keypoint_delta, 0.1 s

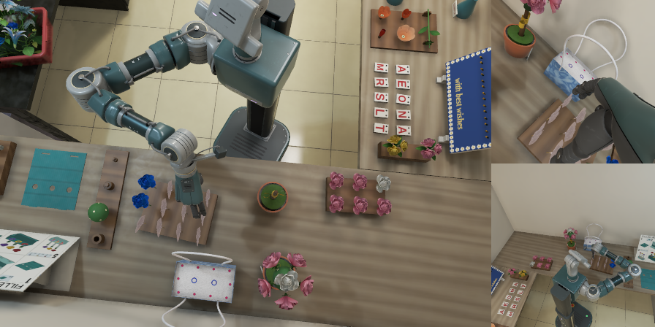R -143 980 128, 3 100 3, 7 2 -100, 96, tips 15 -13 123, 24 106 124, 6 107 125, -10 40 66, -21 39 60. Base. Camera 1238, 0 97 22, 100 0 0

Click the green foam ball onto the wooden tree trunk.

R444505496501500499495499499t501501500i500501500m500500500r500500500l500500500
